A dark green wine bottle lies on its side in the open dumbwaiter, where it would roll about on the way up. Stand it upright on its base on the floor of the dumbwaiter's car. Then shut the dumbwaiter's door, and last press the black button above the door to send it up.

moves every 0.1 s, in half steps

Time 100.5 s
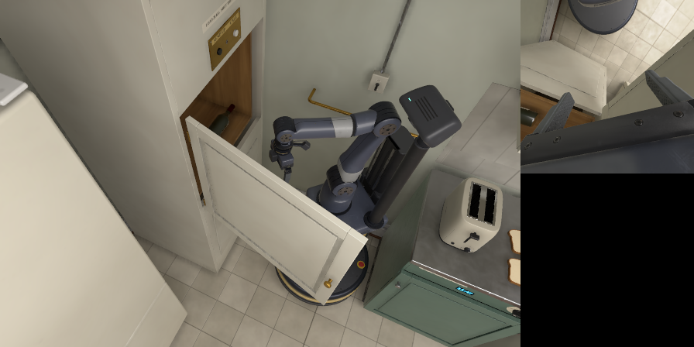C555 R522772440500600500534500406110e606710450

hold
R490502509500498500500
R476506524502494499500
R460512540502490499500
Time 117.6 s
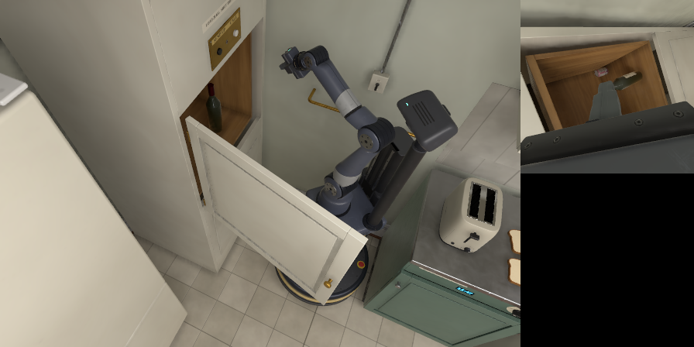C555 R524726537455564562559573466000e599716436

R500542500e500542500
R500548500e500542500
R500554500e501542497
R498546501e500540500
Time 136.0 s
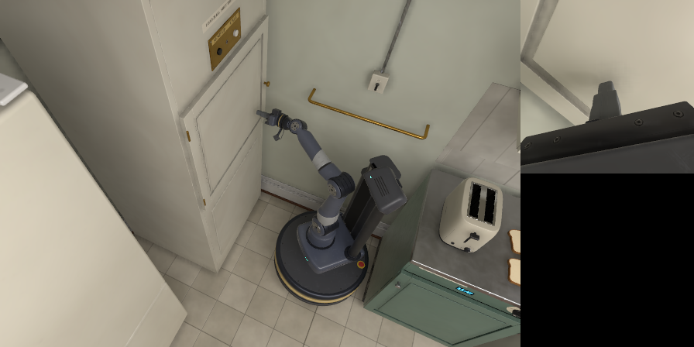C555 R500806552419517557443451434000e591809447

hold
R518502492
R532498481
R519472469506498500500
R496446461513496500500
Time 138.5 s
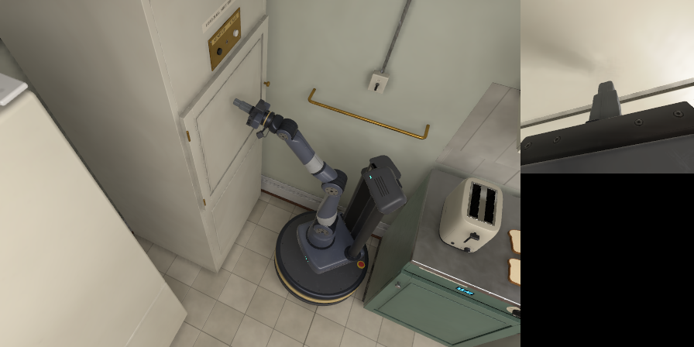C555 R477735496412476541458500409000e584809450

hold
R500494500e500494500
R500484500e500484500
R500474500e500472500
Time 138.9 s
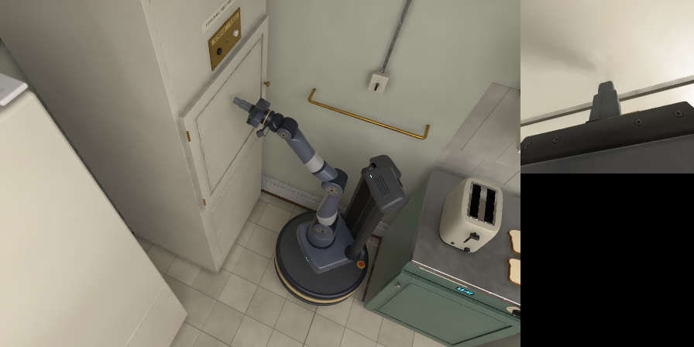C555 R477733496412476541458500409000e584807450

R501466502e500464500
R501456502e496460501
R500446500e489460504
R500450500e490460503
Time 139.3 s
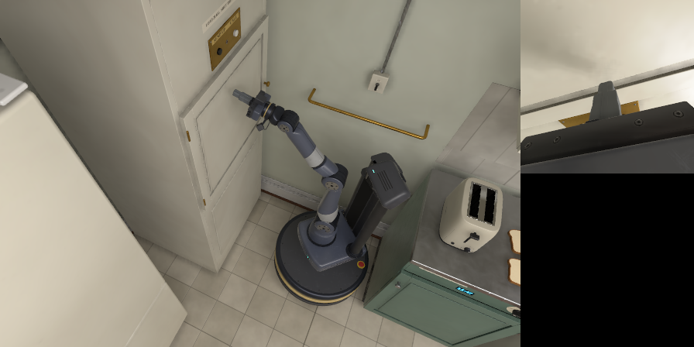C555 R477722496412476541458500409000e583799451

R500458500e498460501
R500462500e504458499
R500460500e504458499
R500458500e500458500
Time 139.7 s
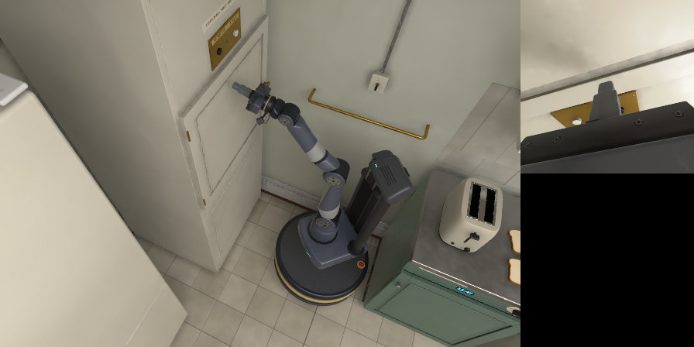C555 R477715496412476541458500409000e583790451

R500456500e498458501
R500458500e498460501
R500460500e500460500
R501464502e504460499
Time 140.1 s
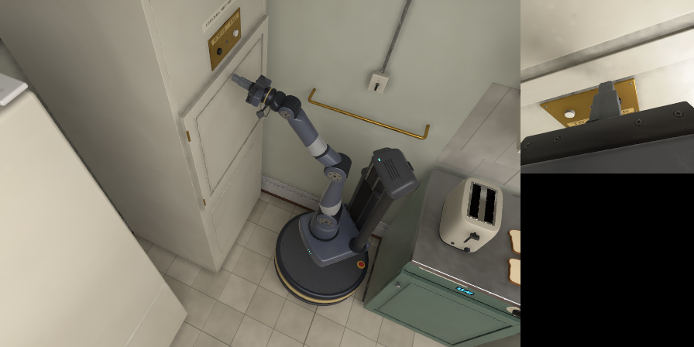C555 R476705496412476541458500409000e582781451

R501460502e502460499
R502458499e500458500
R500460500e500460500
R500462500e502460499
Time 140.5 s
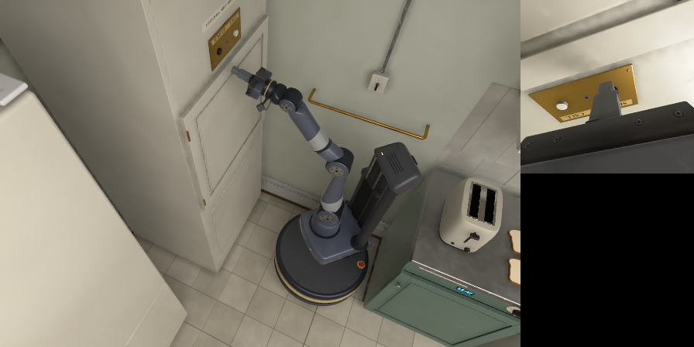C555 R477696496412476541458500409000e583773451

R500460500e500458500
R500458500e500460500
R500456500e500458500
R501460502e504458499
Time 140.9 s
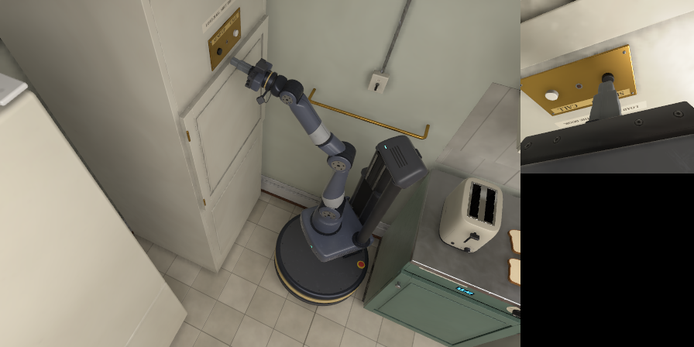C555 R476687496412476541458500409000e583763451

R502468499e510458497
R502476499e513464494
R500488500e508480498
hold
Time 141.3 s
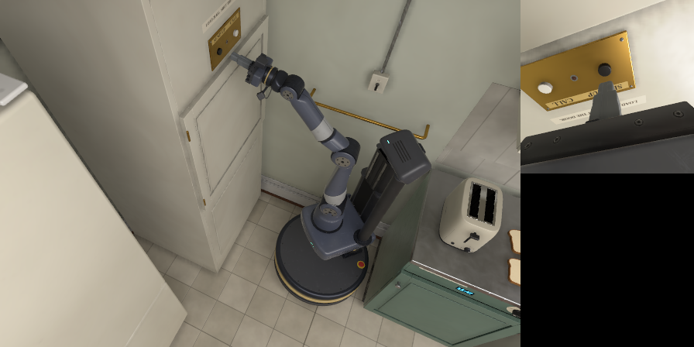C555 R477683496412476541458500409000e585756450

hold
hold
hold
hold
R497498503
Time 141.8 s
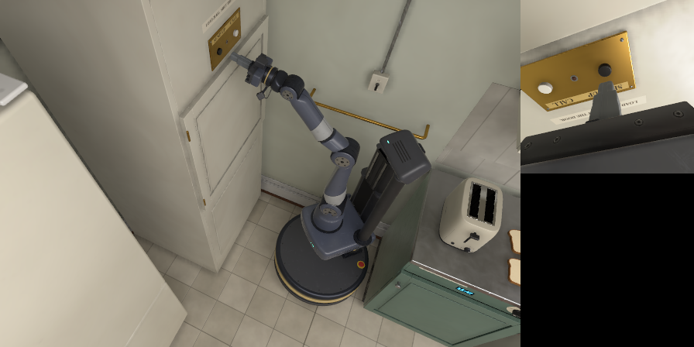C555 R477683496412476541458500409000e585756450

R493498504
R489498506
R489496506
R489498506
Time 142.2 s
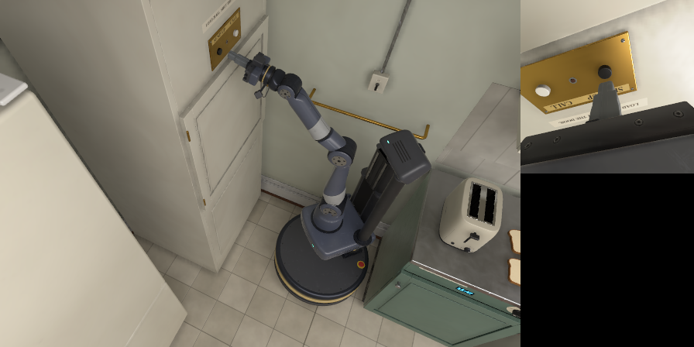C555 R474682497412476541458500409000e582757451

R489500506
R491498505
R491498505
R491498505
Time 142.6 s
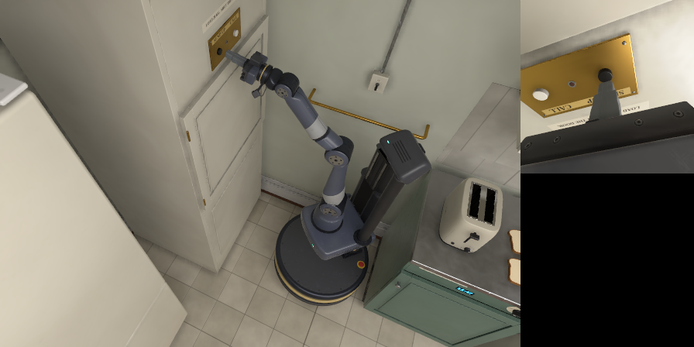C555 R472682498412476541458500409000e579757452

R491498505
R491498505
R489498506
R489498506
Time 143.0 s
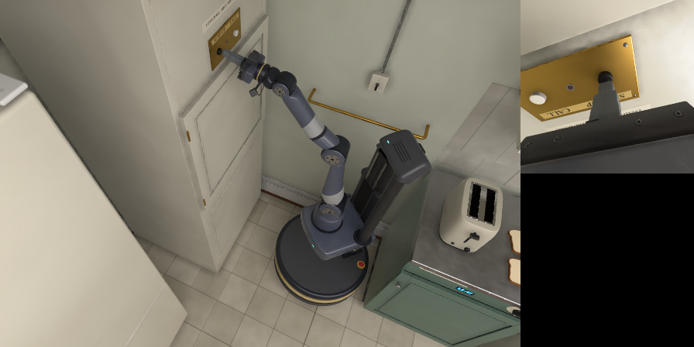C555 R470682499412476541458500409000e576757453

R489500506
R491498505
R491500505
R491500505
